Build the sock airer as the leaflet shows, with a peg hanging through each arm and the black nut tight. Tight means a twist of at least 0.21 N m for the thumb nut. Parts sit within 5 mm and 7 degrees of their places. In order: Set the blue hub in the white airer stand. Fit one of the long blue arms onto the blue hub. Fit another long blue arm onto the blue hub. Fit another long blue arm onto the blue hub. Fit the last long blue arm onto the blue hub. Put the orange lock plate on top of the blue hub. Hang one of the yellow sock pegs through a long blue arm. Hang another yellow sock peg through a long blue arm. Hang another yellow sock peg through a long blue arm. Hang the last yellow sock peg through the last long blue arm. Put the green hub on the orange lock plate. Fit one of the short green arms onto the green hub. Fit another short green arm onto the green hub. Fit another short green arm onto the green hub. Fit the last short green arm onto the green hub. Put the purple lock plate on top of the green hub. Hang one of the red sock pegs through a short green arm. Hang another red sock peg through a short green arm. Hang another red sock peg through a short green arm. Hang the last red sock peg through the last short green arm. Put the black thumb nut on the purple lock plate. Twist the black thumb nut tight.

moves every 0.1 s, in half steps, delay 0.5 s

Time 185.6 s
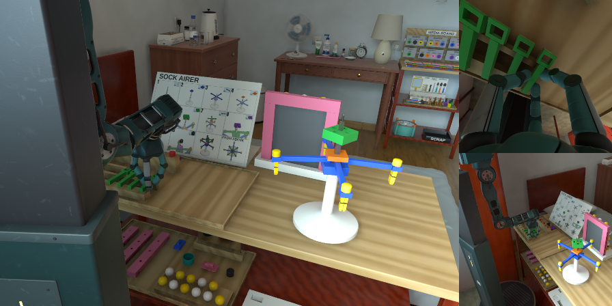C525 R445630475500600501593500464019t500483653i515509652m484509653e433570408

R531442502507492496500i496497498m503498498
R562440501521480484500t500511495i496496498m502498499
R588448500532466469500t500513494i494495496m504496498
R590456496535458455500t500514493i493493495m505495497
R578464495532454445500i492493495m506494496
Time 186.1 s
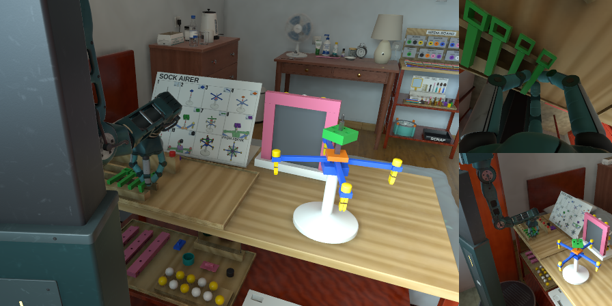C525 R445627474500600501593500464011t500483652i511506650m489506650e433571408

R573468495524454436500i493492495m506494496
R571470496516458430500i493492495m505494496
R575468498506462425500i493492495m505494496
R580466496496464423500i493492495m505494496
R582464497483468424500i494491495m504493497
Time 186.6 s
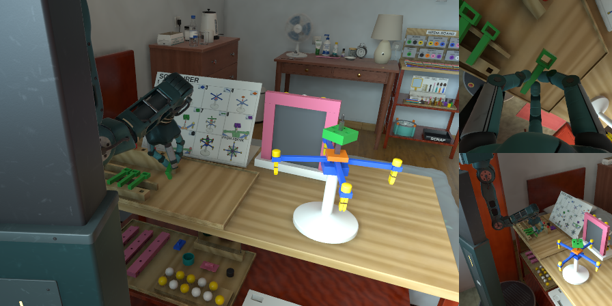C525 R465613475521594528598481488011t500483652i511506650m490506650e433571405

R587462495473472425500i494491495m504493497
R594456494460476431500i494491495m504493497
R598452493450480437500i494491495m504493497
R604446494438482448500i494490495m503493497
R605442492432484459500i495490495m503493497
